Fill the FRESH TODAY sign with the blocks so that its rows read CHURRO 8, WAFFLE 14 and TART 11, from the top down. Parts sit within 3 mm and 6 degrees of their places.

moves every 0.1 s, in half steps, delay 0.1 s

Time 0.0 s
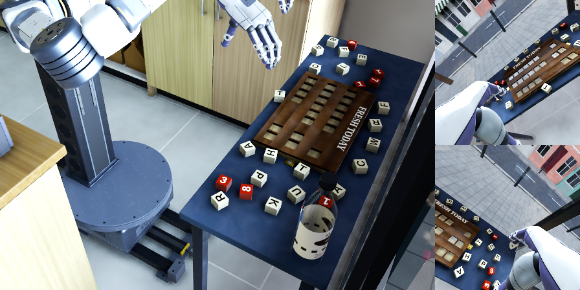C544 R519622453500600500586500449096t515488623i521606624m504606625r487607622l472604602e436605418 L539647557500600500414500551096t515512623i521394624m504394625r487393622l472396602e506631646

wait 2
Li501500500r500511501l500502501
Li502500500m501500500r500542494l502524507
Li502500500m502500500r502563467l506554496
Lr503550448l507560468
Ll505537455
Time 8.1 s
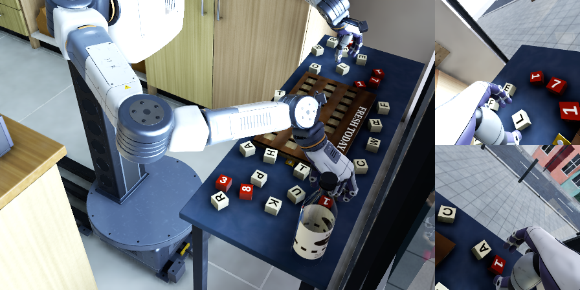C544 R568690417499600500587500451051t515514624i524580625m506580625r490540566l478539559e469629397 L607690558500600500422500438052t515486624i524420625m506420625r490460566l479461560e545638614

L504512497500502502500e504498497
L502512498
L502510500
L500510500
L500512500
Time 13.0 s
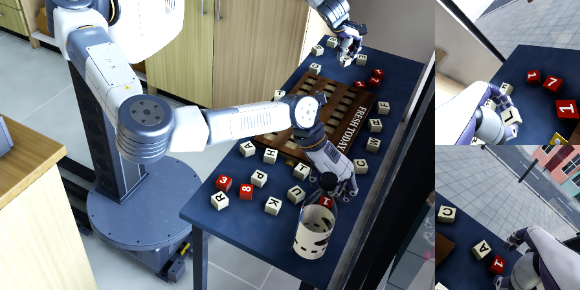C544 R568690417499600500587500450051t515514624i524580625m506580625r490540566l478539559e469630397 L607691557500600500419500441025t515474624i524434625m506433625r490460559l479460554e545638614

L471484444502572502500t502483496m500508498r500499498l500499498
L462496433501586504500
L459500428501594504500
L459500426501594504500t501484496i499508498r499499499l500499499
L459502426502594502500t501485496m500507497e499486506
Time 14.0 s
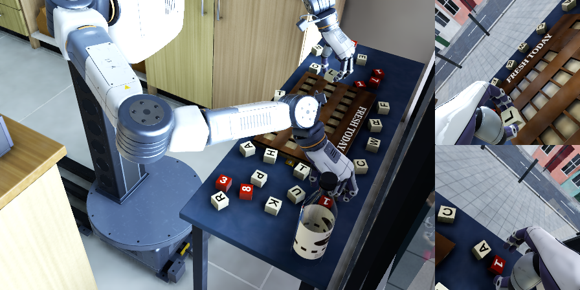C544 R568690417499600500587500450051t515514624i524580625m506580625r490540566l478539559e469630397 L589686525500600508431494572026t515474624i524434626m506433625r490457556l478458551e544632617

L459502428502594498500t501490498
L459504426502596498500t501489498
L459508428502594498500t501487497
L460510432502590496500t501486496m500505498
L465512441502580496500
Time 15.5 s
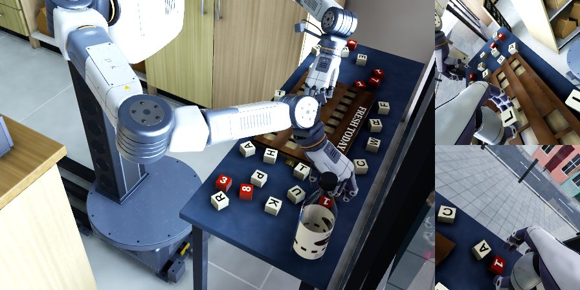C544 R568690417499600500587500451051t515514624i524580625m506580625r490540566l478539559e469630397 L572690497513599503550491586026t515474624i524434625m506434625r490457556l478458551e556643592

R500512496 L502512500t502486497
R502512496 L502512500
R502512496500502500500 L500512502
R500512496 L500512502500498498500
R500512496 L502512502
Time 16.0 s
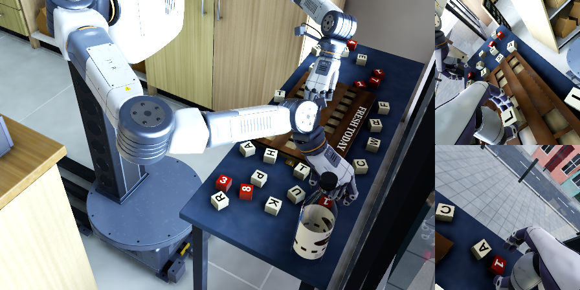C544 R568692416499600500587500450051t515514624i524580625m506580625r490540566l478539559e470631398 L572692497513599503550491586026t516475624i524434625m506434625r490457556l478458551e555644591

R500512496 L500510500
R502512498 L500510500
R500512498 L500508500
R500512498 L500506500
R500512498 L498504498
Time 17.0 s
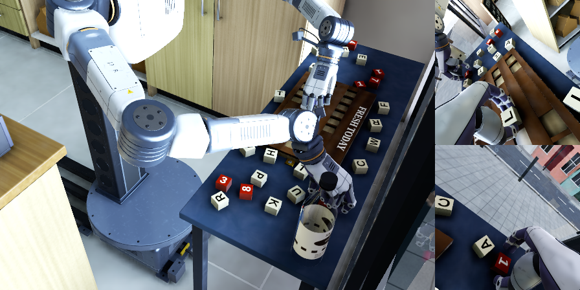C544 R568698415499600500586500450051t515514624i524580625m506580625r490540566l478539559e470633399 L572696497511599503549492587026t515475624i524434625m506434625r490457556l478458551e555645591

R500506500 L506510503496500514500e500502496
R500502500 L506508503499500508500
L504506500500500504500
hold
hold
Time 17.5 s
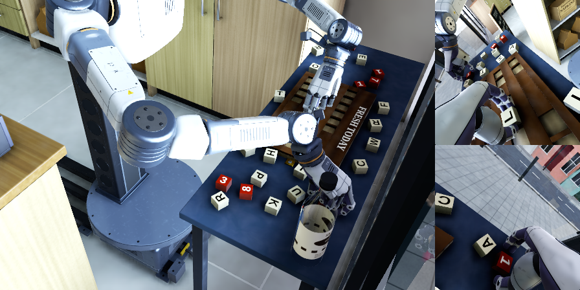C544 R568700415500600500586500450051t515514624i524580625m506580625r490540566l478539559e470634399 L572697497500600500550500587026t515475624i524434625m506434625r490457556l478458551e555646590

L502500500500500500500t502486497i499506499
hold
hold
R500500500 L500502500
hold
Rt500505500i500495500m500495500 Lt501493498i500504499m500503499
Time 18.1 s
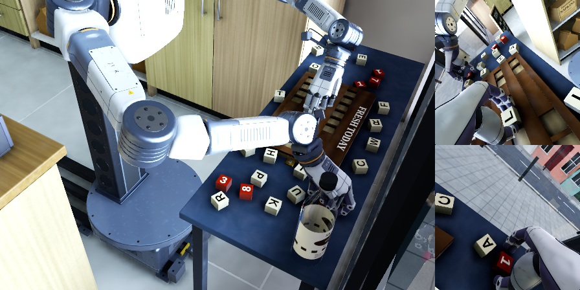C544 R568700415500600500586500450051t515514624i524580625m506580625r490540566l478539559e470634399 L573697497500600499550501587026t515474624i524434625m506434625r490457556l478458551e555646590

Lt500499500i500501500m500501500
Rt500505500i500495500m500495500 Lt500502500i500498500m500498500
Rt500504500i500496500m500495500 Lt500503500i500495500m500496500
Ri500498500m500498500 Lt500505500i500492500m500493500r500501502l500501501
Rt500502500i500498500m500498500 Lm500493500r500502504l500502504
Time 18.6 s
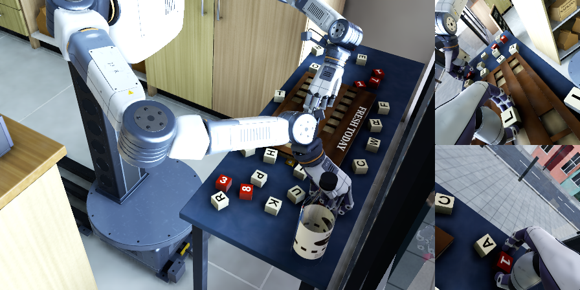C544 R568700415500600500586500450039t515520624i524573625m506573625r490540566l478539559e470634399 L573697497500600499550501587032t515478624i524430625m506432625r490457556l478458551e555646590

Rt500505499i500497499m500497499 Lt500501500i500497500m500493500r501503505l501502506
Rt500501500i500499500m500499500 Lm500498500r500501506l500500504
R500496500 L500496500i500501500m500501500l501500502
R500488500 L500488502r500500504l500500502
R500478500 L500476502502498498500r500500502
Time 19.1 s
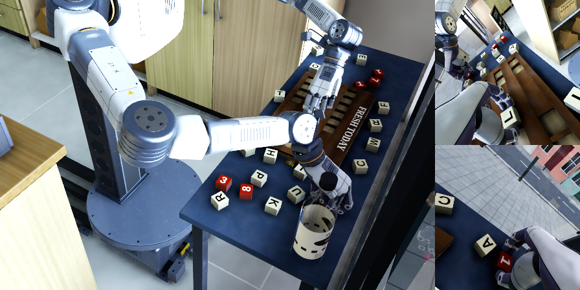C544 R568699415499600500586500450035t515522624i524572625m506572625r490540566l478539559e470634399 L573697497500600499550501587039t515480624i524426625m506426625r490459563l478460556e555646590

R500468500500504498500 L501464504r500500502l500500502
R500464500502512498500 L503458508500490500500
R500468500502526498500 L508458519500478500500
R500480500504544497500 L510466533500464500500l501500501
R498490500507562495500 L515474544500450500500
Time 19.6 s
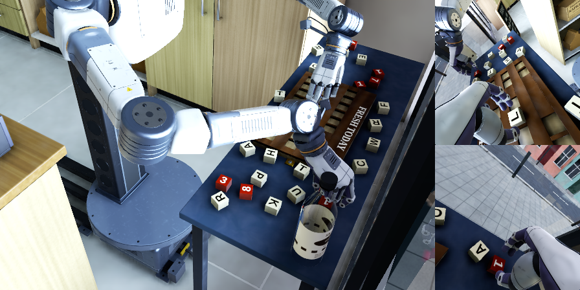C544 R568692415501600501580500440035t515522624i524572625m506572625r490540566l478539559e470631398 L574688499501600500540499591038t515480624i524427625m506426625r490459566l478460559e555643594

R498498500507574493500 L514480550500444502500l501501501
R498500502505580493500 L514484548500446502500
R498502502503584490500 L511488540500456500500
R498502500503584490500 L507492525500470500500
R498504502501584490500e546502548 L504494513500484500500
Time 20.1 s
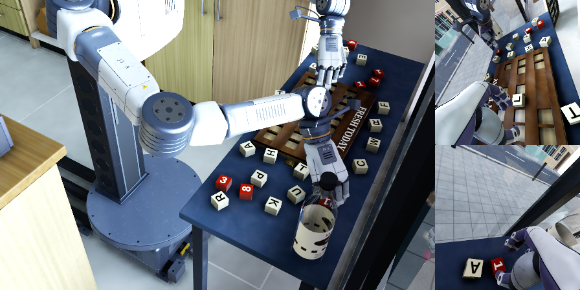C544 R568691415510599503526500403035t515522624i524572625m506572625r490540566l478539559e478634405 L577684511500600500499500600038t515480624i524427625m506426625r490459566l479461560e549636609

R498504502501584490500e554484551
R498504502497580490500 L502500502
R498504502497570492500e544486550
R498506502497554494500
R500502500499536496500
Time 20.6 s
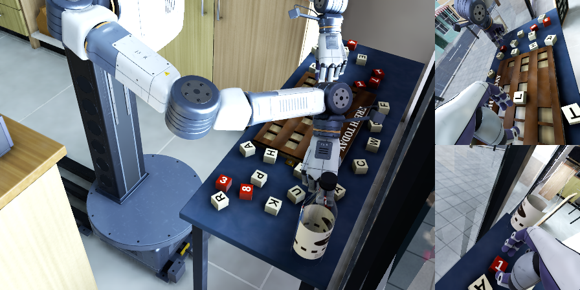C544 R567692415518598493461500408035t515522624i524572625m506572625r490540566l478539559e490633417 L577683512500600500494500600038t515480624i524427625m506426625r490459566l479461560e548635612

R500504502500518498500
R500502500500508500500
hold
R500500500
hold
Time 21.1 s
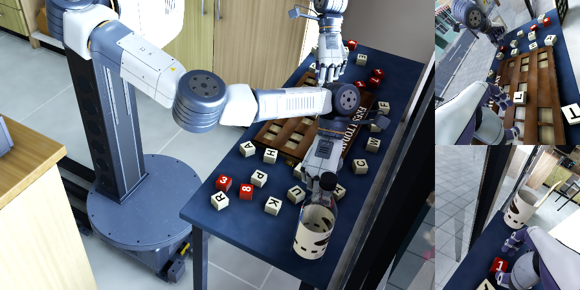C544 R567693415518598490449500414035t515522624i524572625m506572625r490540566l478539559e493633422 L577683512500600500495500600038t515480624i524427625m506426625r490459566l479461560e548635612

hold
R500496500500498500500
R500494502500496500500
R498496502500496500500
R498504502500496500500
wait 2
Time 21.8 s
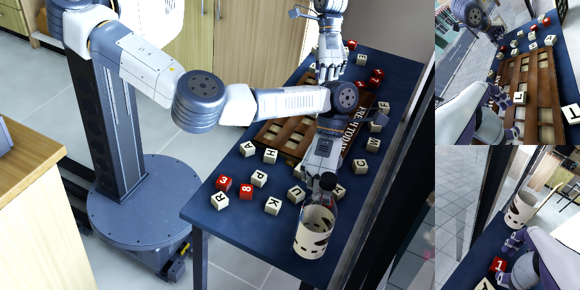C544 R567692415518598490451500413035t515522624i524572625m506572625r490540566l478539559e492633421 L577683512500600500495500600038t515480624i524427625m506426625r490459566l479461560e548635612

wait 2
R500504500
R500510500500504500500
R502514500
R502512500498504498500
R502510500
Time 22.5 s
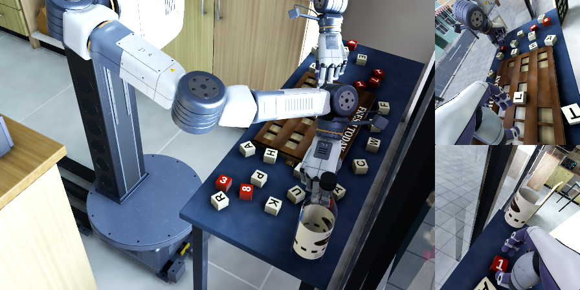C544 R567694415518598490450500413035t515522624i524572625m506572625r490540566l478539559e493633422 L577683512500600500495500600038t515480624i524427625m506426625r490459566l479461560e548635612

R500512500
R500512500
R500514500
R500514500
R500514500
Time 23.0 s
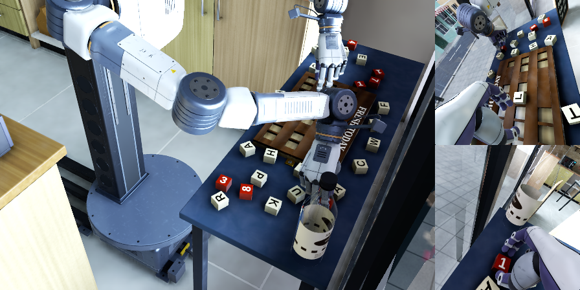C544 R568697415519598489450500414035t515522624i524572625m506572625r490540566l478539559e493635423 L577683512500600500495500600038t515480624i524427625m506426625r490459566l479461560e548635612

R500510500
R500508500
hold
R500502500
hold
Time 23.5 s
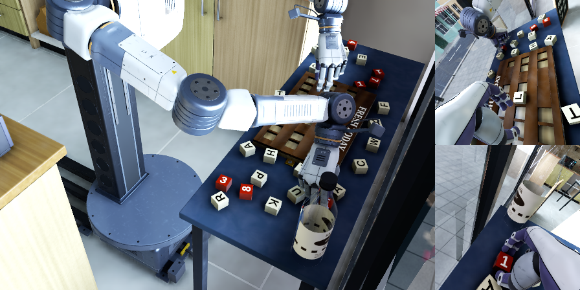C544 R567700415519598489450500414035t515522624i524572625m506572625r490540566l478539559e493636423 L577683512500600500495500600038t515480624i524427625m506426625r490459566l479461560e548635612

hold
Rt500505500i500495500m500495500
hold
Rt500505500i500495500m500495500
Rt500503499i500499499m500499499
Rt501511497i499496499m500496498r500501498l501500498
Rt501518495i499493498m500493497r500500497
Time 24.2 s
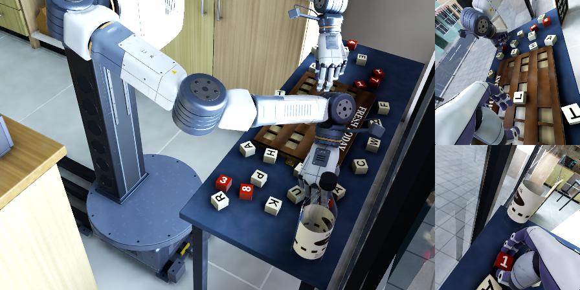C544 R567700415519598489450500414028t515525625i524568625m506568626r490540566l478539559e493636423 L577683512500600500495500600038t515480624i524427625m506426625r490459566l479461560e548635612

R500496500t501518495i499491498m500491497r500500497l501501497
R500482500t501518495i499490498m499490497r500500497
R498464500r500500497l500500498 L500500496
R498448502500498500500r500500497l500500498 L503500490
R491444509502492502500t502517495m500491497r500500497l500500498 L507500475
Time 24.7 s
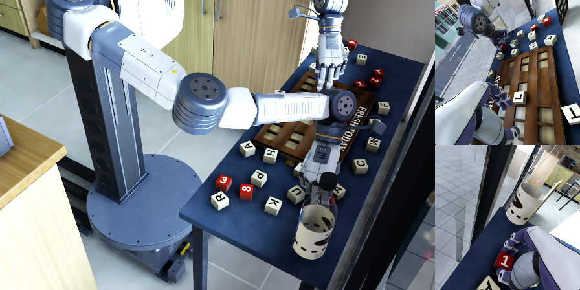C544 R567696415519598489450500414026t515527624i524567625m506567625r490540561l479540556e493634422 L577683511500600500495500600038t515480624i524427625m506426625r490459566l479461560e548635611

R477448521500478502500t501516496i499492498m500492497l500501498e481460457 L514502449
R459466537500464504500t501515496r500501497l500501498e473454446 L522504424
R442482557498450504500t501514496i499493498m500493497l500501498e465450443 L528506405e540524410
R432496574497438506500m500493498e466456449 L532506393
R430500588497432506500t501513497r499501499l500501499e469470460 L535506385
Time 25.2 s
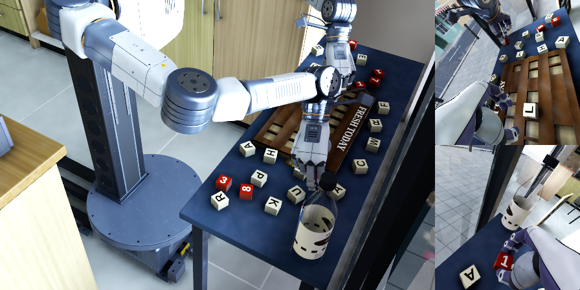C544 R560686422519598492470498405026t515527624i524567625m506567625r491541557l479541552e488625412 L581684498499600500495500600038t515480624i524427625m506426625r490459566l479461560e554640598

R438502595497430508500t501514496 L533508385
R449500600497428506500 L535510385498498498500
R459500604495428505500r500502499 L534516387
R468502609496430503500 L534524387
R478504614496428501500 L532530391
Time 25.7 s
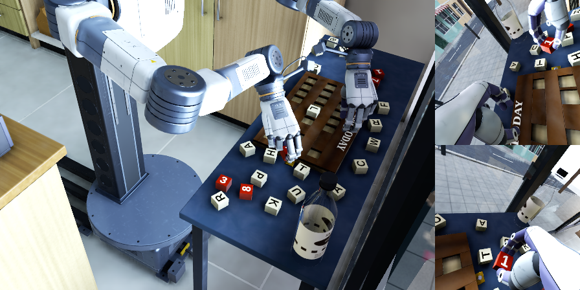C544 R546686446517599500530494405026t515526624i524567625m506567625r490542556l478542551e483619406 L589686469500600500494500600038t515480624i524427625m506426625r490459566l479461560e560644569

R488508613496430501500 L530536403
R495512606494432501500 L524534424
R502516595496440501500e523512529 L516526452
R507514575496452500500e515520522 L509518475
R506512551498470500500e510514513
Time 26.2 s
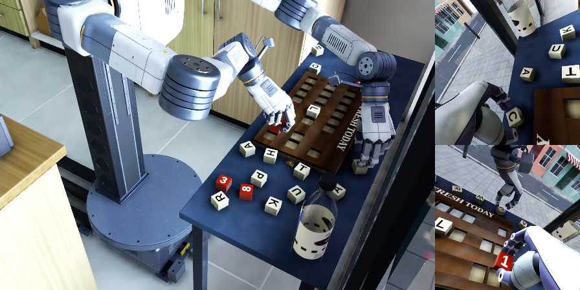C544 R543688473514599504578491438026t515526624i524567625m506567625r490543556l478542551e489618413 L595694447500600500494500600038t515480624i524427625m506426625r490459566l479461560e558644543

R503506527500484498500
R503502510 L500500500
hold
R500500498500500500500
hold
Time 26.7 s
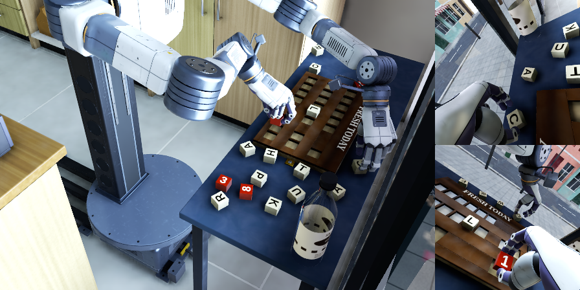C544 R544690480514599505586490450026t515526624i524567625m506567625r490543556l478542551e491620415 L596695446500600500494500600038t515480624i524427625m506426625r490459566l479461560e557644542

hold
R500504500 L500502500
R500510500500500498500 L502506500
R498514500 L502508500500502500500
R498512500 L500508500
R498512500498500498500 L500508500500502500500
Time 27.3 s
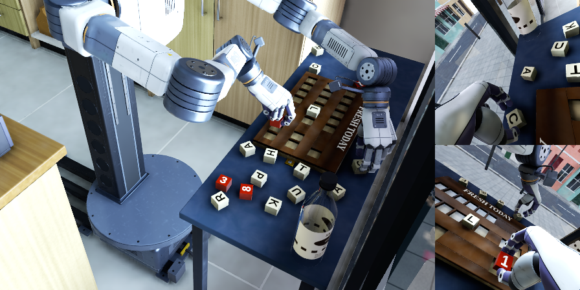C544 R544692480515599505586489450026t515526624i524567625m506567625r490543556l478542551e491621415 L596696446500600500494500600038t515480624i524427625m506426625r490459566l479461560e557645541

R498512500 L500508500500502500500
R500514500 L502508500
R500512500 L500510500
R500508504 L500510500
R499504508 L500508500
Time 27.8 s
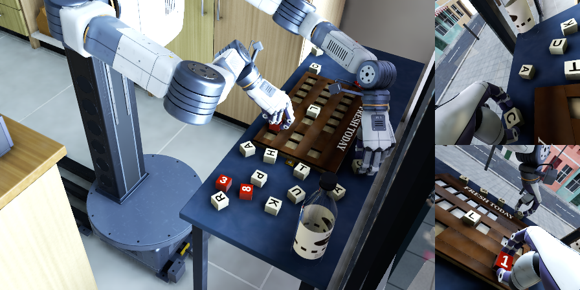C544 R544695480516599504586488450026t515526624i524567625m506567625r490543556l478542551e491623415 L596698446500600500496500600038t515480624i524427625m506426625r490459566l479461560e556646541

R500504504508500501500 L500506500
R500504498516500504500 L500506500
R501508492520500504500t502515496m499492497 L500506500
R501510492518498504500
R501510494512500503500 L500502500
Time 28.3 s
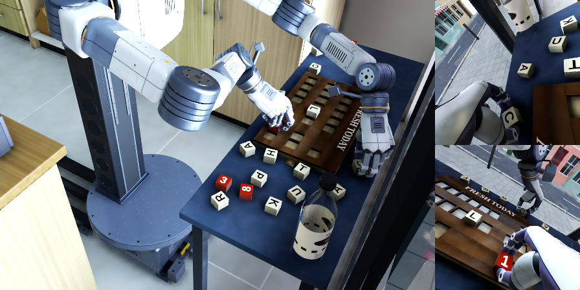C544 R544696480514598514586495450026t515527624i524567625m506567625r490543556l478542551e489624413 L596700446500600500496500600038t515480624i524427625m506426625r490459566l479461560e556646540

R500504496506500501500
hold
Rt501516496i499492498
R500502500t501517496
Rt501513497i499493498m500494498 Lt500495500i500505500m500504500
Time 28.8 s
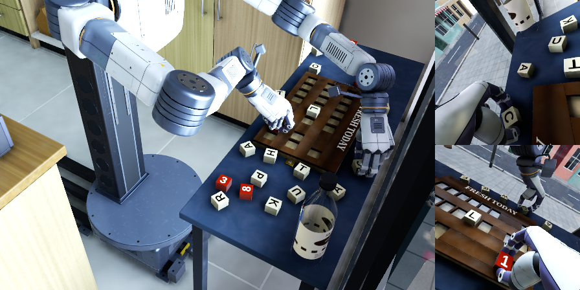C544 R544697480514597518586497450026t516526624i524567625m506567625r490543556l478542551e486625410 L596700446500600500495500600038t515480624i524427625m506426625r490459566l479461560e556646540

Rt500505499i500498499m500498499 Lm500505500
Rt500499500i500501500m500501500 Lt500495500i500506500m500505500
Rt500497500i500503500m500503500 Lt500496500i500504500m500505500
Rt500496500i500505500m500505500 Lt500495499i499503499m500502499l500500499
Lt501487497i499506498m500504498r500500497l500500498
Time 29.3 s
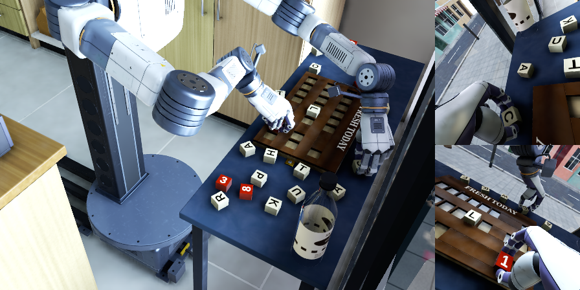C544 R544697480513597518586497450030t516524624i524569625m506568624r490543556l478542551e486625410 L596700446500600500495500600028t515475625i524432626m506432625r490459566l479461560e556646540

Ri500502500 Lt502481494i499508497m500507497l501500497
Li499509498r500500497
Rm500502501 Lt502482495i499511498m499509498r500500497l501499497
R500492500 L500488500m499509497
R500480500 L500472500i498511497r500500497l500500498
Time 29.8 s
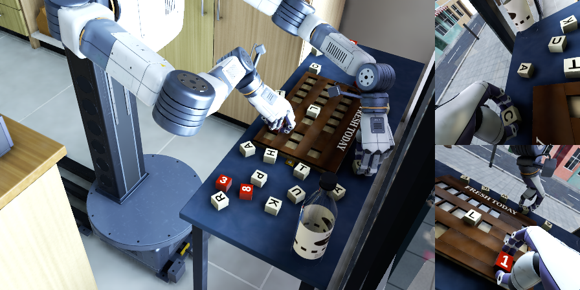C544 R544697480513597518586497450035t515522624i524572625m506571624r490543556l478542551e486625410 L596700446500600500495500600025t515473624i524433626m506432625r490460561l479460556e556646540

R500466498500502500500r500499501l500499501 L502452502500498500500t501483495i498510497m500508497r500500497l500500498e515474512
R499458492498504502500t500499500i500501500r500499502l500500503 L503442506502494500500t501485496i499509498m500507498l500500498
R491460477498514502500r500498506l501498505 L503444521502482502500i499508498m500506498r500499497l500499498
R483468458496526503500r500499504l500499503 L503456537502466502500t501486497
R472482434495540505500r500497504l501498504 L507476559501444504500t501487497l500499499
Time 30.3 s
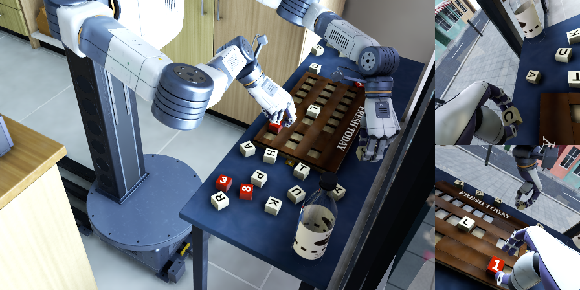C544 R543688477514598516583498444037t515521624i524573625m506573625r490541560l478540555e486620409 L597688449500600501487499599026t515473624i524433626m507433625r490459557l479460552e559641544

R466492417493550507500r500498504 L509490574501428504500i499508498r500499499l500499499
R462500402493560509500m500501500l501499503 L511500586501416504500t501487497i499507498m499505498
R460500398493562511500 L511500588501412504500t501488497r499499499l500499499
R461502394495564511500r500501501 L511502590499410506500r499499499
R459504392497564512500r500501501l500500501e467490472 L513500590499410506500
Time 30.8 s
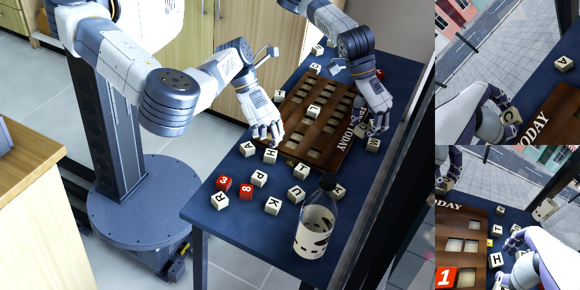C544 R534687455511599505550499413038t515521624i524573625m506573625r490539565l479539559e480619403 L599686468496600500430497571026t515474624i523433625m506433625r490458556l478458551e561642564

R461514394496562514500r500501501e471480474 L511500590499412506500
R463522397498560514500e469490476 L511500590499412506500t501486496r500499500
R465530407499556512500e474494481 L513500590497410506500
R470532422501548510500e478490483 L513502590497410506500
R479526445499534506500 L511502590498410504500i500508498m500506498
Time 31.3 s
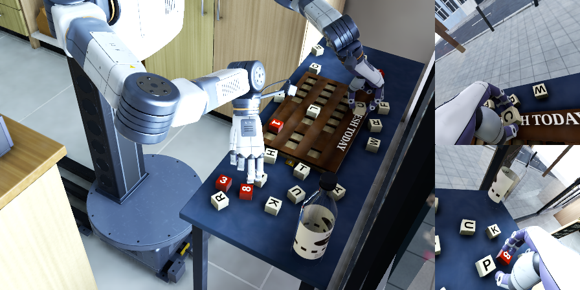C544 R524691430503600500500500400038t515521624i524573625m506574625r490540566l479539560e472617397 L602686491495600493400495503026t515473624i523433625m506432625r490457556l478458551e559645575

R488518464500520504500 L511502592498410504500t502485496i499509498m500507498
R494512485500510502500 L509508592498412504500e493508511
L509514590498412504500e493508511
L510518582498420504500
L507518569498432502500
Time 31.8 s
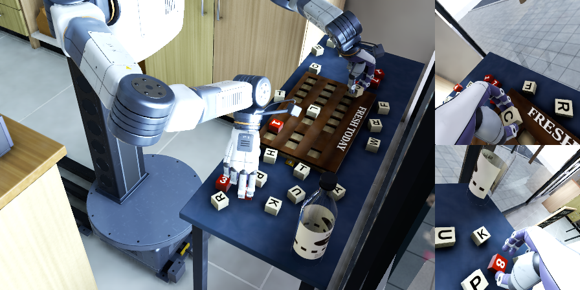C544 R521695423500600500487500401038t515521624i524573625m506574625r490540566l479539560e470617395 L605687513500599487426492433026t515473624i523433626m506433625r490457556l478458551e557648579

R500500500 L504514547498454502500
L503510527500472500500t501486497m500506498
L500508512500486500500
hold
L500500500t501486496i500507498
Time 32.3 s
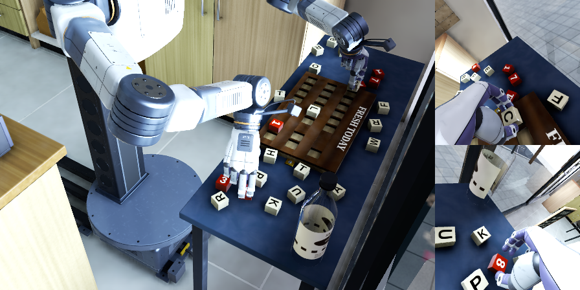C544 R521695423500600500487500401038t515521624i524573625m506574625r490540566l479539560e470617395 L606690522504599486450490414026t515474624i523433626m506433625r490457556l478458551e555650580

Lt501487497m500505498
Lt501488497
R500502500 L500502500
R500504500 L500506500502500498500
R500508500 L498512500502500496500
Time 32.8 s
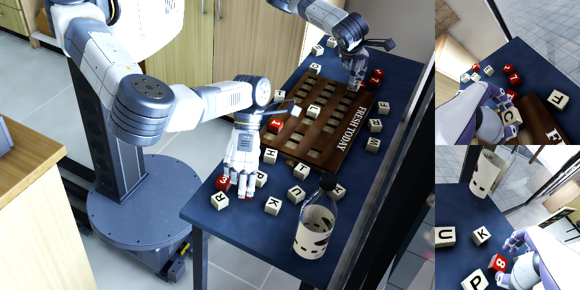C544 R521695423500600500487500401038t515521624i524573625m506574625r490540566l479539560e470617395 L606690522504599486449490414026t515474624i524433625m506433625r490457556l478458551e555651580

R500508500 L498514498500498496500
R500508500 L498512498500498496500
R500508500 L498512500
R500510500 L498512500500500498500
R500512500 L500514500
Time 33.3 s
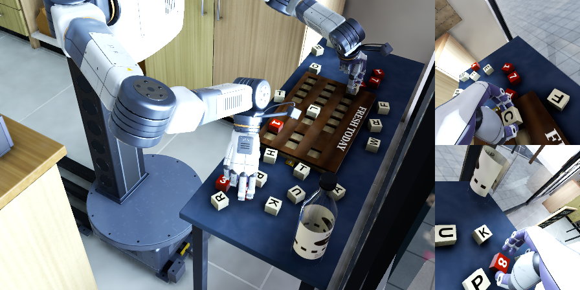C544 R521697423500600500487500401038t515521624i524573625m506574625r490540566l479539560e470618395 L606693522507599488450493414026t515474624i524433625m506433625r490457556l478458551e555652580

R500510500 L500508504
R500508500 L499504508
R500506500 L500502504508500501500
R500506500 L500504498518500504500
L501508492522500505500e515490464
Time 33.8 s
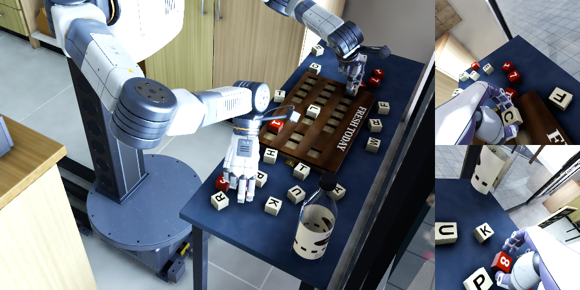C544 R521699423500600500487500401038t515521624i524573625m506574625r490540566l479539560e470619396 L606695522507599490450495414026t515474624i524433625m506433625r490457556l478458551e554653581

R500504498 L503510492518500504500t502486497e512490469
R500502500 L503508494510500503500e509492479
hold
hold
hold
